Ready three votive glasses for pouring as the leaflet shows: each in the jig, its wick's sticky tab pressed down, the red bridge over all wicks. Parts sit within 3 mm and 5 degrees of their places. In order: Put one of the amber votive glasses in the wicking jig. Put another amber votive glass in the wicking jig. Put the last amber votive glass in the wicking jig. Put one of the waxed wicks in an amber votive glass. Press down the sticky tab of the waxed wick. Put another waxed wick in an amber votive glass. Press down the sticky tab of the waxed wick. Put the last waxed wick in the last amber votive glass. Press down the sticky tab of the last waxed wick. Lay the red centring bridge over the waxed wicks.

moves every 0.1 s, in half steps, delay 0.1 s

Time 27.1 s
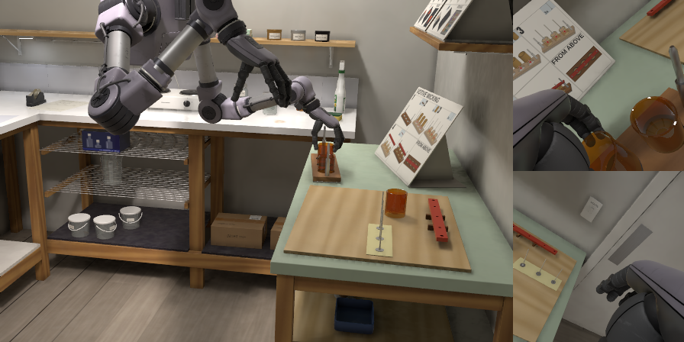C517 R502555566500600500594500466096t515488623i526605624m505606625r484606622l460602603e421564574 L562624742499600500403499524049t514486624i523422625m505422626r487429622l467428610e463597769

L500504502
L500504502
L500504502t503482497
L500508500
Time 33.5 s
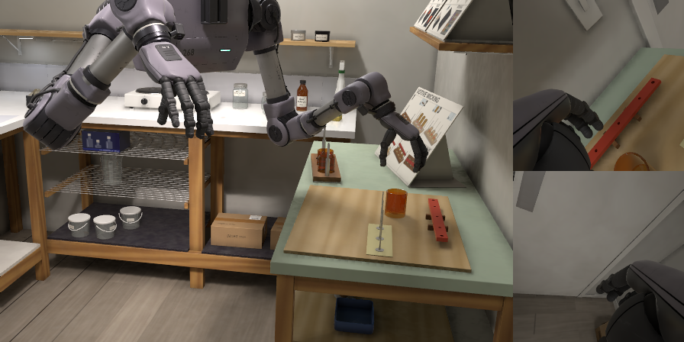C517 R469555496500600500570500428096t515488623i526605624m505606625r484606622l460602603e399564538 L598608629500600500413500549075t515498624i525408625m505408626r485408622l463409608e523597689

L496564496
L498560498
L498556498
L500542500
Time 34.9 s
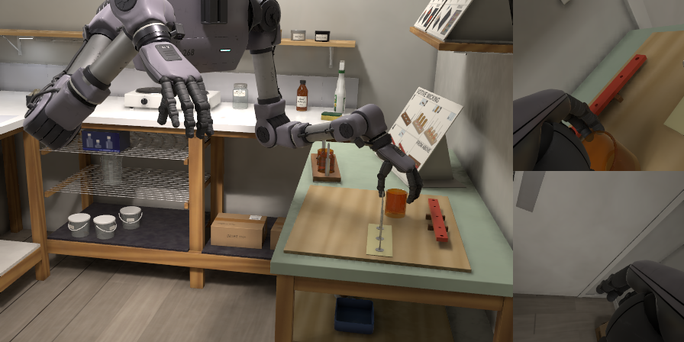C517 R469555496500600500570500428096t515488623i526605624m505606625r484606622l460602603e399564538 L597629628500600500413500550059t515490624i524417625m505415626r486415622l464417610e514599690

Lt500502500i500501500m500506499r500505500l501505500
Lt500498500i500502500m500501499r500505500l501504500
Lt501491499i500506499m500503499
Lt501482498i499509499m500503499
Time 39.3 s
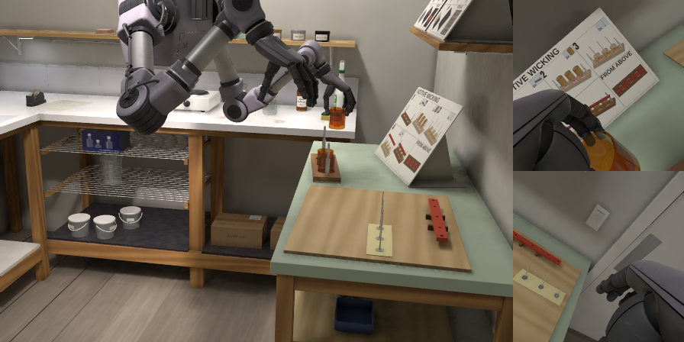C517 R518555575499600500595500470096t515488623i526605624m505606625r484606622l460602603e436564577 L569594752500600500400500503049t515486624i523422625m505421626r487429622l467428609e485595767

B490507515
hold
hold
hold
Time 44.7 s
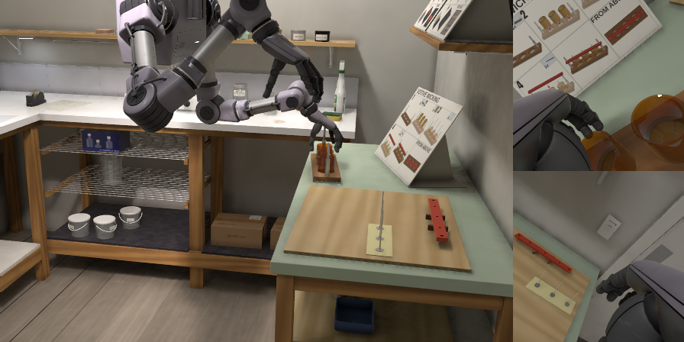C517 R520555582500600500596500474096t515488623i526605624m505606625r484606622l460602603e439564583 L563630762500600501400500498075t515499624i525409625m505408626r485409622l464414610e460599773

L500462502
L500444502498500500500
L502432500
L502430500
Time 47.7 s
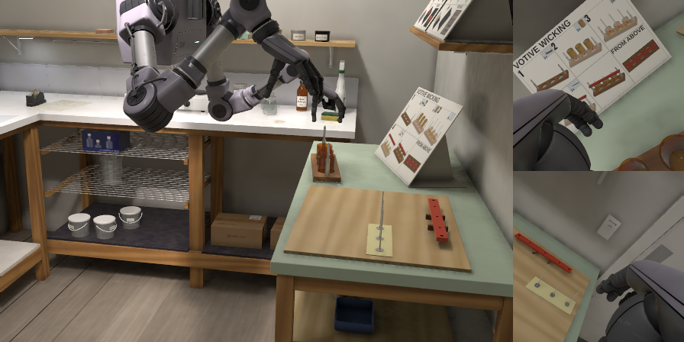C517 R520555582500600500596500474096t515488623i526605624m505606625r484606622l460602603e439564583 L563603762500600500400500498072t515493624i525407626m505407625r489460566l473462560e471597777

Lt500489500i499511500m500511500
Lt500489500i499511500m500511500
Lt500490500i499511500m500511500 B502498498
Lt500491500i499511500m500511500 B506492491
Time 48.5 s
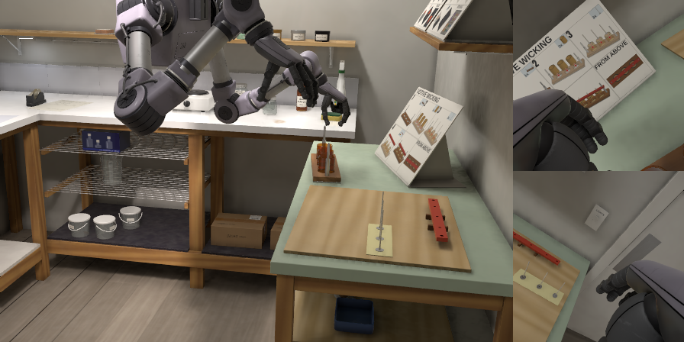C517 R516555566500600500595500467096t515488623i526605624m505606625r484606622l460602603e435564575 L570603744500600500400500504028t515475625i522431626m505432626r489460566l473462560e477597767

Lt500499500i500502500m500502500 B532455451
Lt500499500m500501500 B535450446
B536447443
Li500501500 B538445441
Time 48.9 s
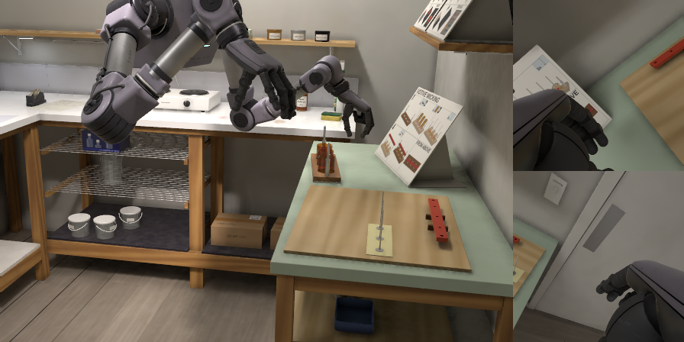C517 R501555531500600500588500453096t515488623i526605624m505606625r484606622l460602603e423564553 L582603698500600500402500519024t515473624i522433626m505434626r489460566l473462560e493597737

B538446442
B537446443
B534450447
B531454451
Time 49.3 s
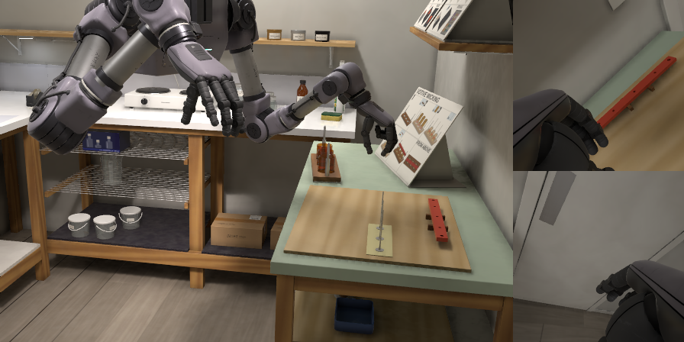C517 R478555494500600500579500439096t515488623i526605624m505606625r484606622l460602603e405564529 L586603644500600500407500536023t515472624i522434626m505434625r489460566l473462560e506597698

B527461458
B523468465
B518477474
B512485482
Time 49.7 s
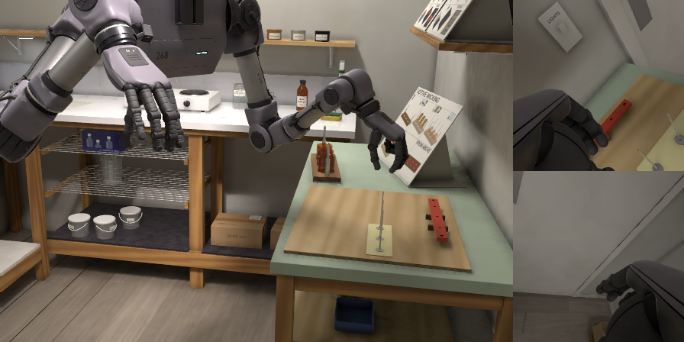C517 R457555471500600500571500430096t515488623i526605624m505606625r484606622l460602603e388564513 L583603607500600500412500547023t515472624i522434626m505434625r489460566l473462560e510597667

B506493491
hold
hold
hold
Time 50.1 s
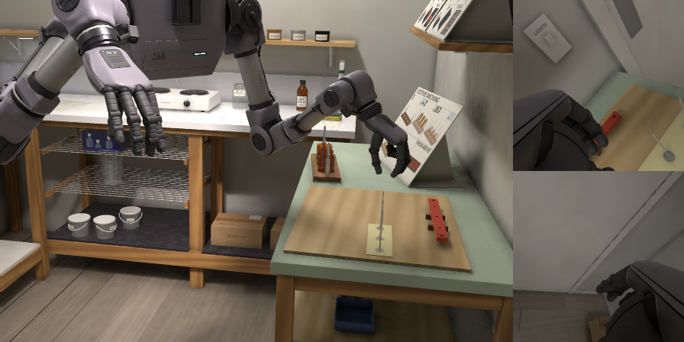C517 R453555467500600500569500428096t515488623i526605624m505606625r484606622l460602603e384564510 L583603600500600500413500549023t515472624i522434626m505434625r489460566l473462560e511597660

hold
hold
hold
L496514500
L492530502
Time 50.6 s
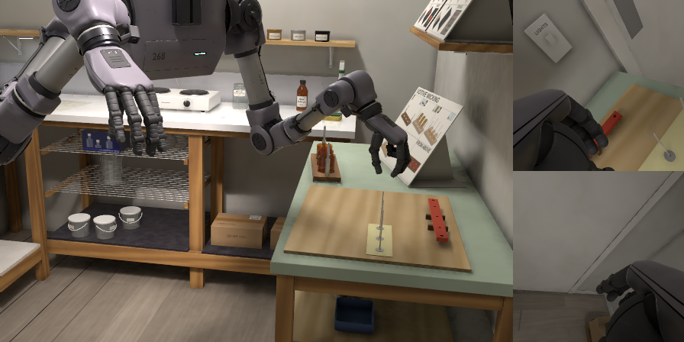C517 R453555467500600500569500428096t515488623i526605624m505606625r484606622l460602603e384564510 L583603600500600500413500549023t515472624i522434626m505434625r489460566l473462560e511597660

L490542502
L492546502
L496544502500500498500
L498540502
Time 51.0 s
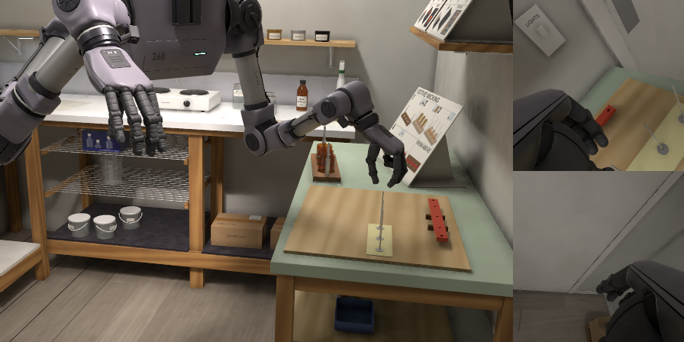C517 R453555467500600500569500428096t515488623i526605624m505606625r484606622l460602603e384564510 L581611600499600500413499549023t515472624i522434626m505434625r489460566l473462560e506598662

L500536500
L500530500
L500518500
hold
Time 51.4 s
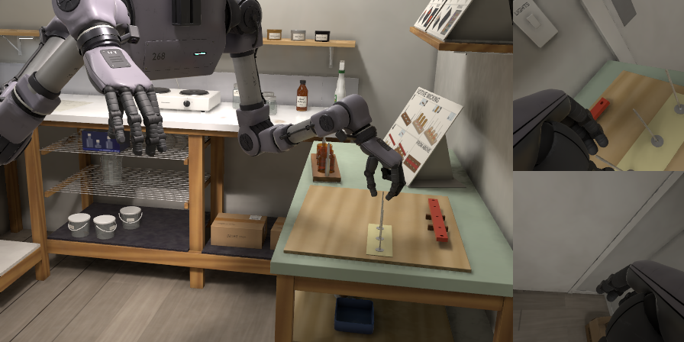C517 R453555467500600500569500428096t515488623i526605624m505606625r484606622l460602603e384564510 L581619601500600500413500549023t515472624i522434626m505434625r489460566l473462560e502599663

hold
Lt500498500i500503500m500502500
Lt500495500i499506500m500505500
Lm500505500
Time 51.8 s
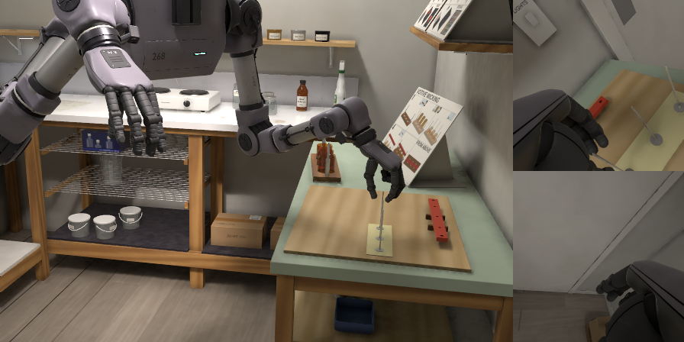C517 R453555467500600500569500428096t515488623i526605624m505606625r484606622l460602603e384564510 L581620601500600500413500549021t515471624i522435626m505435625r489460566l473462560e502599663

Lt500495500i499506500m500506500
Lt500495500i499506500m500506500
Lt500495500i499506500m500506500
Lt500495500i499507500m500506500
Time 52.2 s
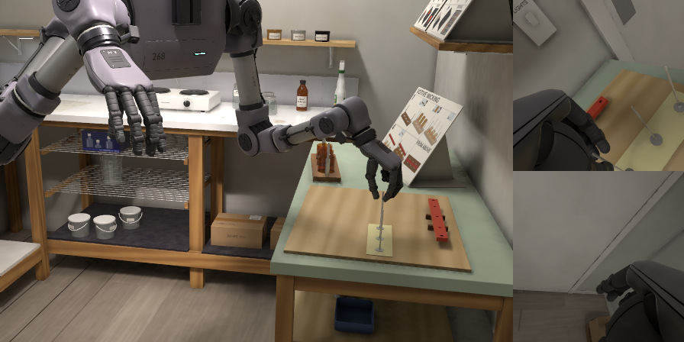C517 R453555467500600500569500428096t515488623i526605624m505606625r484606622l460602603e384564510 L581620601500600500413500549007t515465625i521443626m505442626r489460566l473462560e502599663

Lt500495500m500506500
Lt500495500i500504499
Lt500498500i500503499m500501499
Lt500498499m500502499r500500499l500500499
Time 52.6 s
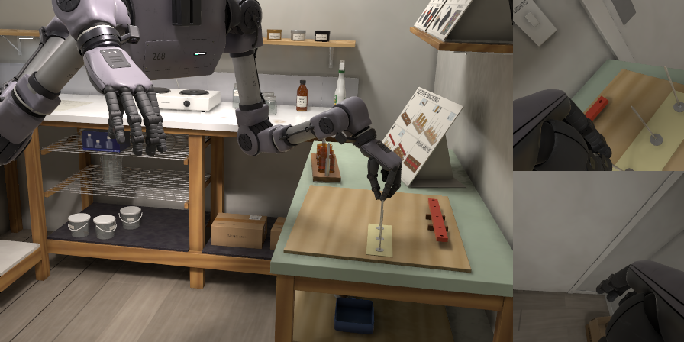C517 R453555467500600500569500428096t515488623i526605624m505606625r484606622l460602603e384564510 L581620601500600500413500549000t515460625i521449625m505449626r489460566l473462560e502599663

Li500503499
hold
hold
Lr500499499
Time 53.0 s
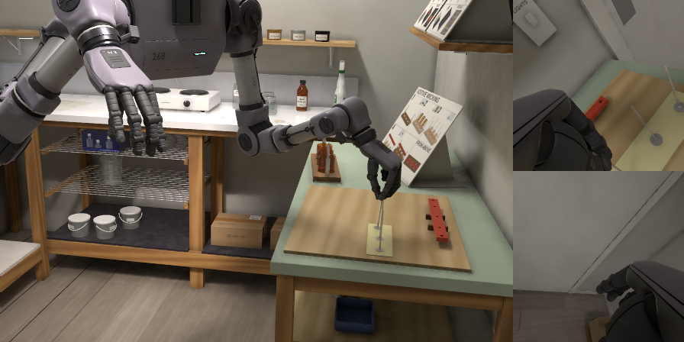C517 R453555467500600500569500428096t515488623i526605624m505606625r484606622l460602603e384564510 L581620601500600500413500549000t515459624i521451625m505450625r489460565l473462559e502599663

L500500502l500500499
L500502504
hold
hold
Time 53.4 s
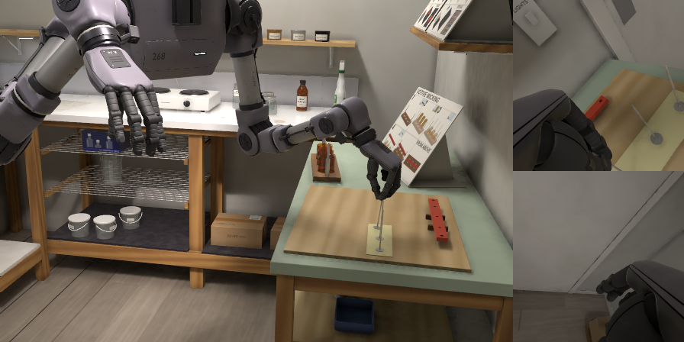C517 R453555467500600500569500428096t515488623i526605624m505606625r484606622l460602603e384564510 L581620601500600500413500549000t515459624i521452625m505450625r489459564l473462558e502598664

hold
L500486500
L500470500
L502452500
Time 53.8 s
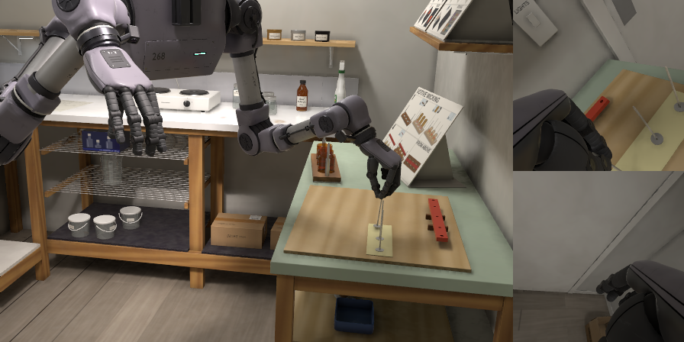C517 R453555467500600500569500428096t515488623i526605624m505606625r484606622l460602603e384564510 L581618601500600500413500549000t515459624i521452625m505450625r489459564l473462558e502598664

L500438500
L500420498
L502412500
L512412510500506502500
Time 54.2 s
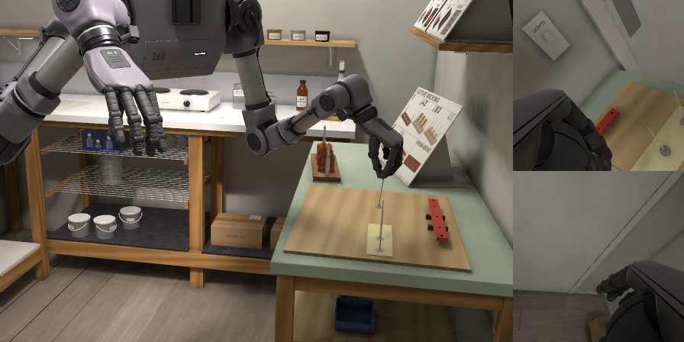C517 R453555467500600500569500428096t515488623i526605624m505606625r484606622l460602603e384564510 L581603601501600500413501549000t515459624i521452625m505450625r489459564l473462558e508597661

L524420522500512502500
L534442532500518500500
L536470534500520500500
L528488530500518502500
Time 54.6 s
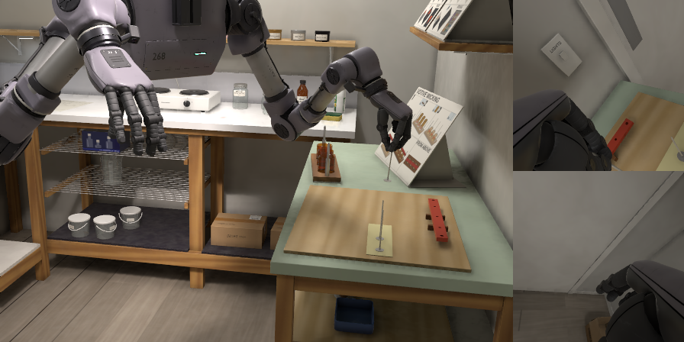C517 R454555467500600500569500428096t515488623i526605624m505606625r484606622l460602603e384564510 L586589606501600500418501558000t515459624i521451625m505450625r489459564l473462558e526589673

L520496520500512502500
L510500510
L502502502498502500500
L500502500
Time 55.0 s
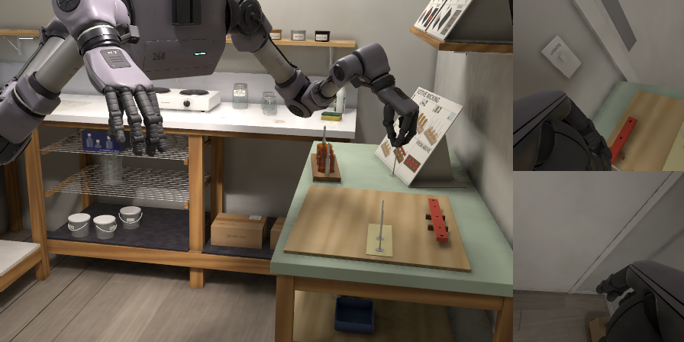C517 R453555467500600500569500428096t515488623i526605624m505606625r484606622l460602603e384564510 L590588610500600501423500563000t515459624i521451625m505450625r489459564l473462558e536575691

hold
B499501501
B494504508
B486509522
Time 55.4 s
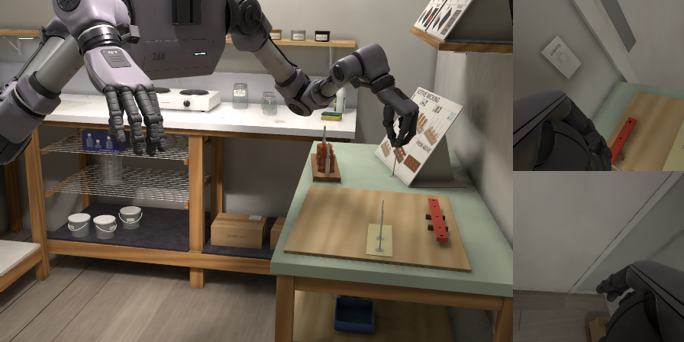C517 R454555467500600500570500428096t515488623i526605624m505606625r484606622l460602603e384564510 L590588610500600500423500564000t515459624i521451625m505450625r489459564l473462558e536574692

B476515538
B467521551
B460525561
B456526567
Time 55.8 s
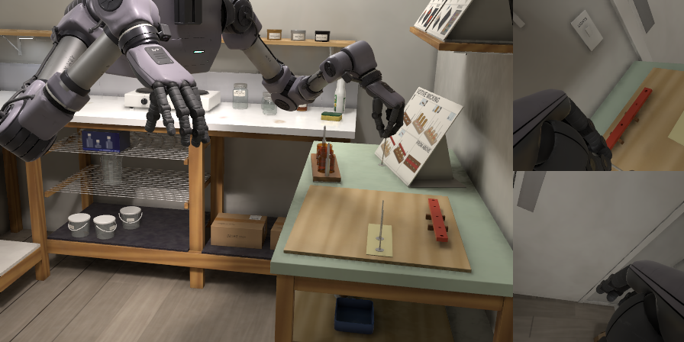C517 R470555484500600500578500437096t515488623i526605624m505606625r484606622l460602603e394564516 L587588642500600500415500553000t515459624i521451625m505450625r489459564l473462558e526574713

B453527571
B453527570
B457525565
B462522558
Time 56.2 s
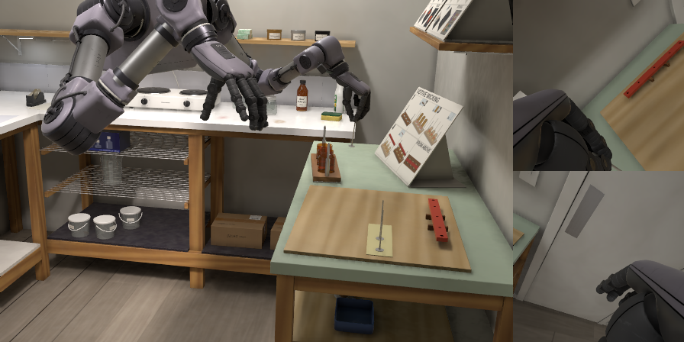C517 R492555515500600500589500455096t515488623i526605624m505606625r484606622l460602603e411564531 L573588695500600500406500535000t515459624i521451625m505450625r489459564l473462558e500574751

B471518545
B480513531
B490506516
hold
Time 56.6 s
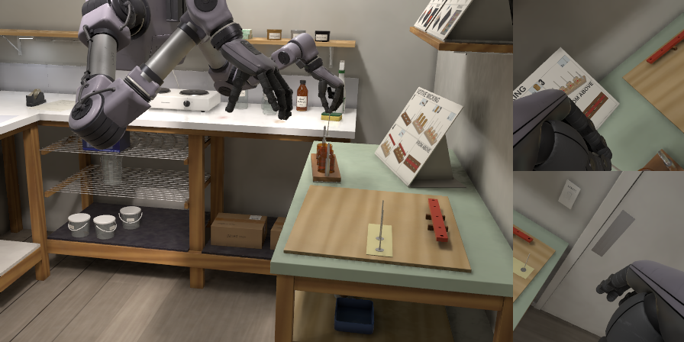C517 R501555536500600500594500466096t515488623i526605624m505606625r484606622l460602603e420564543 L560588724500600500403500523000t515459624i521451625m505450625r489459564l473462558e477574773

hold
hold
hold
hold
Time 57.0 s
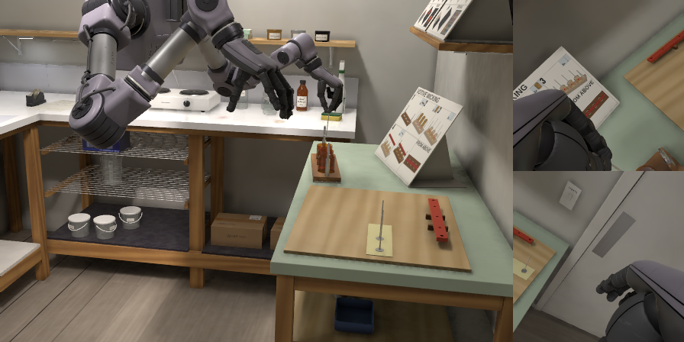C517 R502555535500600500594500466096t515488623i526605624m505606625r484606622l460602603e420564543 L560588724500600500403500523000t515459624i521451625m505450625r489459564l473462558e476574774

L500502500
L500510498500500498500
L500522494500500496500
L500538492500502494500
L500550492502502492500
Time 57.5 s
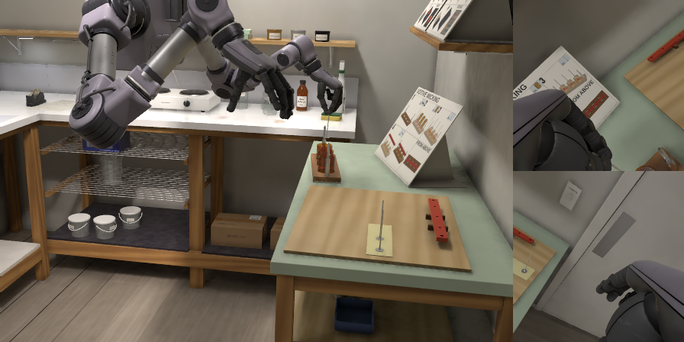C517 R502555535500600500594500466096t515488623i526605624m505606625r484606622l460602603e420564543 L560590723502600500403501523000t515459624i521451625m505450625r489459564l473462558e474577771

L500558496
L498562498
L500564500
L500562500
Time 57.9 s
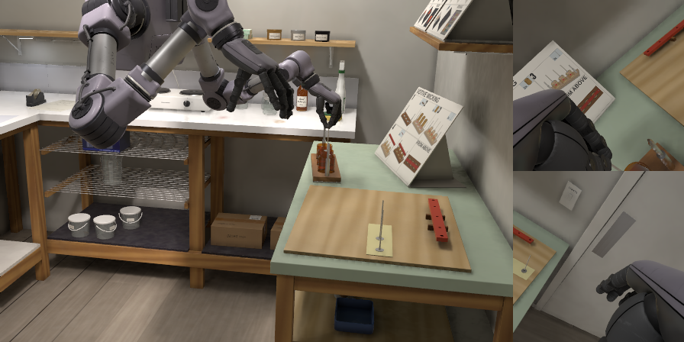C517 R502555535500600500594500466096t515488623i526605624m505606625r484606622l460602603e420564543 L560602722505600501403505524000t515459624i521451625m505450625r489459564l473462558e467585763

L500560500
L500552500
L500540500
L498528500
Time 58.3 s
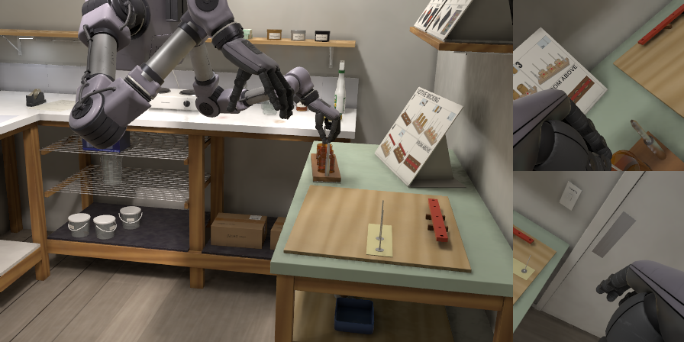C517 R502555535500600500594500466096t515488623i526605624m505606625r484606622l460602603e420564543 L560615722505600501403504524000t515459624i521451625m505450625r489459564l473462558e461589757

L500514500
hold
hold
hold
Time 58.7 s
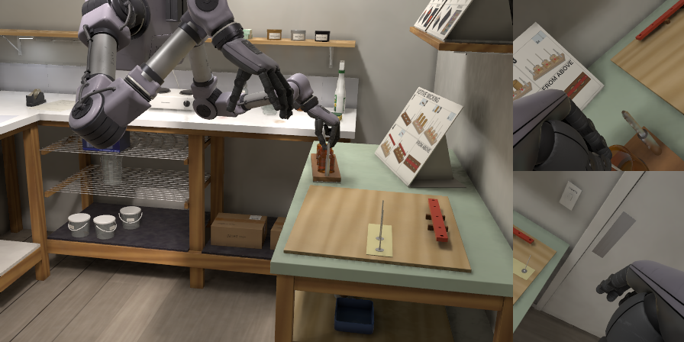C517 R502555535500600500594500466096t515488623i526605624m505606625r484606622l460602603e420564543 L560619722505600501403505524000t515459624i521451625m505450625r489459564l473462558e460591756

hold
hold
hold
L500500498
